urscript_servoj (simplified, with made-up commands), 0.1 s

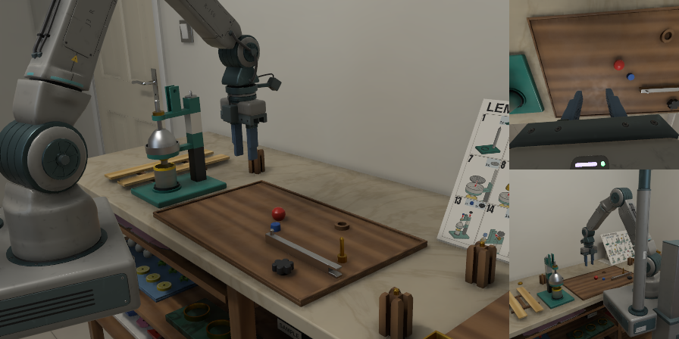R joints -29 23 -6 111 4 46 5, 480 187 158, 0 0 -100, 28 -96 0, 41. Torso joints 575. Camera 77 -929 486, 34 89 -30, 93 -37 -6
servoj([-0.5043, 0.4080, -0.1055, 1.9420, 0.0617, 0.7984, 0.0827])
rq_move(159)
set_torso([0.575])

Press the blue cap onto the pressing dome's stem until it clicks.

servoj([-0.4180, 0.4357, -0.1204, 2.0015, 0.0776, 0.7125, -0.0306])
